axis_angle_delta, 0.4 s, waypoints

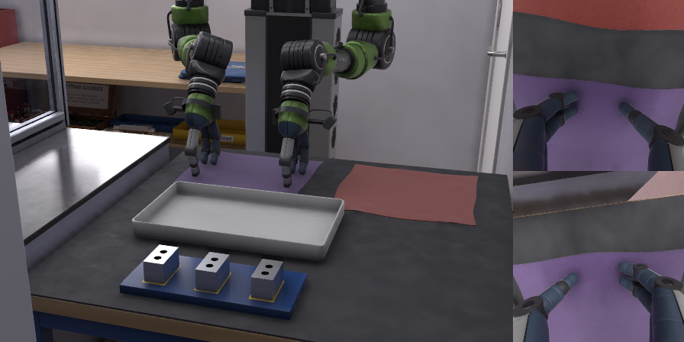R 434 -62 18, -1 0 -100, -100 3 1, 57, tips 0 -38 146, 12 37 147, -12 36 146. L 439 137 17, -1 0 -100, 100 -3 -1, 57, tips 0 38 146, 12 -36 146, -12 -36 146. Base. Camera 1707 438 493, -90 -27 -34, -29 96 0

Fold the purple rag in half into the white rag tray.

right position: -0.1 0.0 -0.5; rotation: -0.13 0.99 -0.02 0.1; gripper: 5.8; thumb: 0.0 0.0 0.0; index: 0.0 0.0 0.0; middle: 0.0 0.0 0.0
left position: -0.1 0.1 -0.5; rotation: 0.06 1.00 0.01 0.2; gripper: 5.8; thumb: 0.0 0.0 0.1; index: 0.0 0.0 0.0; middle: 0.0 0.0 0.0
base: 0.0 0.0 0.0
